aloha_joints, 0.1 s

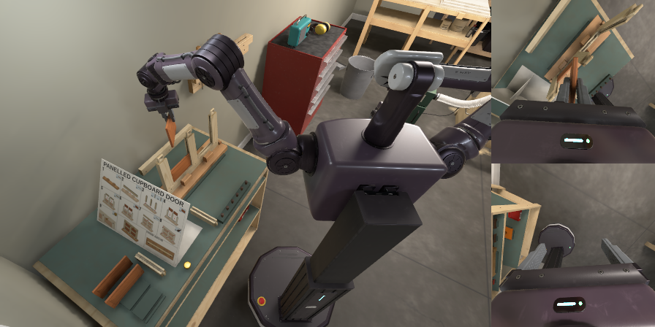R joints -32 132 34 117 -67 27 147, 430 -276 330, 0 0 -100, 0 -100 0, 110. L joints -7 146 -47 91 -13 57 -56, 363 621 393, 15 -9 -98, 14 -98 11, 13. Torso joints 858. Base. Camera -410 361 1050, 64 -4 -76, 0 -100 5
[-0.117, 2.552, -0.816, 1.587, -0.222, 0.993, -0.973, 0.12, -0.562, 2.309, 0.586, 2.049, -1.165, 0.477, 2.563, 1.00, 0.858, 0.000, 0.000, 0.000]

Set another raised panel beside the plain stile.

[-0.114, 2.519, -0.698, 1.602, -0.308, 0.952, -1.102, 0.00, -0.562, 2.309, 0.586, 2.050, -1.165, 0.477, 2.564, 1.00, 0.858, 0.000, 0.000, 0.000]
